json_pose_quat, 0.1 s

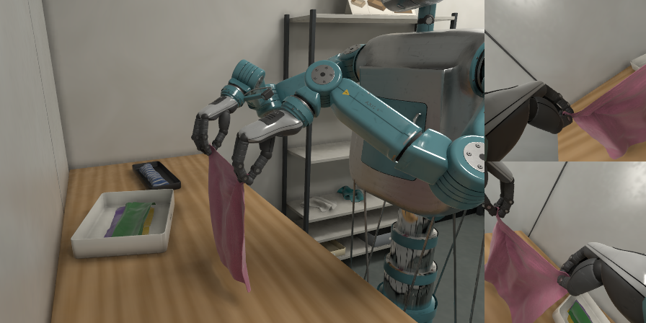R 575 -111 303, 17 18 -97, 96 20 21, 0, tips 16 45 121, 21 57 124, 4 55 123. L 574 112 303, 22 -8 -97, -97 -10 -21, 0, tips 14 -45 122, 23 -57 125, 4 -49 122. Base. Camera 838 723 532, -36 -89 -29, -92 39 -2
{"right": {"position": [0.575, -0.111, 0.303], "rotation": [0.012, 0.622, 0.773, 0.125], "gripper": 0.000, "thumb": [0.016, 0.045, 0.121], "index": [0.021, 0.057, 0.124], "middle": [0.004, 0.055, 0.123]}, "left": {"position": [0.574, 0.112, 0.303], "rotation": [0.044, -0.733, 0.670, -0.108], "gripper": 0.000, "thumb": [0.014, -0.045, 0.122], "index": [0.023, -0.057, 0.125], "middle": [0.004, -0.049, 0.122]}, "base": [0.000, 0.000, 0.000]}

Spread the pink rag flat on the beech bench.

{"right": {"rotation": [0.012, 0.621, 0.773, 0.126], "thumb": [0.018, 0.060, 0.114], "index": [0.020, 0.043, 0.118], "middle": [0.005, 0.051, 0.121]}, "left": {"position": [0.575, 0.112, 0.303], "thumb": [0.018, -0.063, 0.113], "index": [0.020, -0.040, 0.118], "middle": [0.005, -0.048, 0.121]}}
